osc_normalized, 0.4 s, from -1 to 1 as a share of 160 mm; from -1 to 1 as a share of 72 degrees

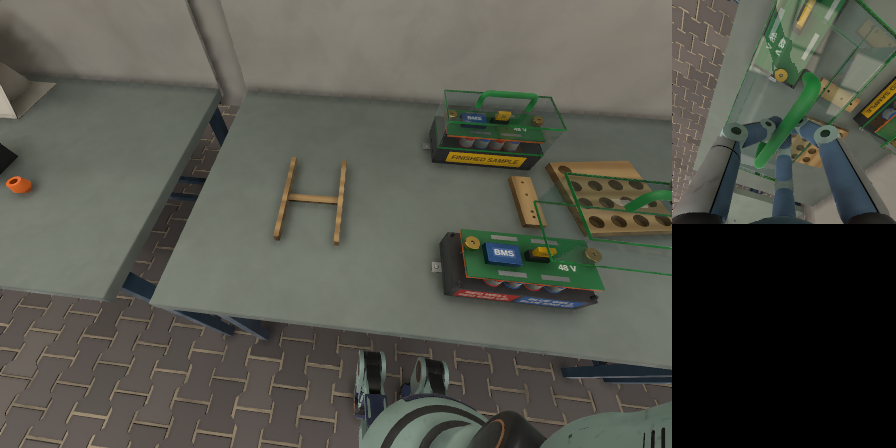R 329 -260 1101, -1 -1 -100, 100 0 -1, 0, tips 0 -10 146, 5 3 146, -6 3 146. Base. Camera 45 218 1417, 50 6 -86, 12 -99 0

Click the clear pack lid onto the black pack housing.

[-0.132, 0.606, 0.071, 0.001, 0.001, 0.007, 0.99, 0.000, 0.000, 0.000, 0.000, 0.000, 0.000, 0.000, 0.000, 0.000, 0.000, 0.000, 0.000]
